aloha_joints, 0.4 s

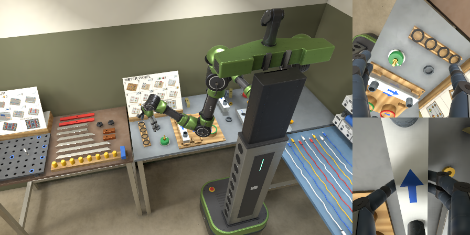R joints -14 17 82 39 -88 106, 556 -30 82, 0 0 -100, 1 -100 0, 41, tips 0 -29 144, 12 30 146, -12 30 146. L joints 67 2 121 23 -91 149, 287 584 201, 0 0 -100, 88 47 0, 126, tips 0 75 145, 12 -74 147, -12 -74 147. Torso joints 718. Base. Camera -987 693 1423, 71 -17 -68, -24 -97 -2
[1.162, 0.042, 2.119, 0.409, -1.580, 2.598, 1.00, 0.000, 0.075, 0.145, 0.012, -0.074, 0.147, -0.012, -0.074, 0.147, -0.249, 0.295, 1.427, 0.673, -1.535, 1.844, 0.33, 0.000, -0.029, 0.144, 0.012, 0.030, 0.146, -0.012, 0.030, 0.146, 0.718, 0.000, 0.000, 0.000]

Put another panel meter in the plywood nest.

[1.162, 0.041, 2.119, 0.409, -1.579, 2.598, 1.00, 0.000, 0.075, 0.145, 0.012, -0.074, 0.147, -0.012, -0.074, 0.147, -0.517, 0.286, 1.510, 0.599, -1.435, 2.109, 0.21, 0.000, 0.001, 0.133, 0.012, 0.003, 0.138, -0.012, 0.004, 0.138, 0.718, 0.000, 0.000, 0.000]
